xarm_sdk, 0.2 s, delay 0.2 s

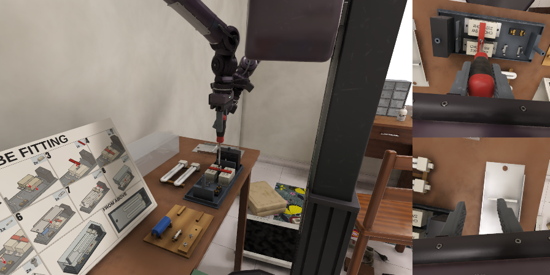R 335 -285 153, 41 11 -91, 26 -97 0, 46. L 245 -98 206, 0 0 -100, -4 100 0, 29. Base. Camera -16 635 454, 37 -86 -35, -91 -40 2
right.set_servo_cartesian([335.2, -284.7, 152.8, 179.9, -24.8, 15.1])
right.set_gripper_position(354)
left.set_servo_cartesian([245.0, -97.7, 205.8, 180.0, 0.2, -177.8])
left.set_gripper_position(226)
base.move(0.0, 0.0, 0.0)

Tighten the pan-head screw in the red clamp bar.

right.set_servo_cartesian([335.2, -284.7, 152.9, 179.9, -24.8, 15.1])
left.set_servo_cartesian([244.1, -97.1, 210.2, 180.3, 0.2, -142.7])
left.set_gripper_position(153)
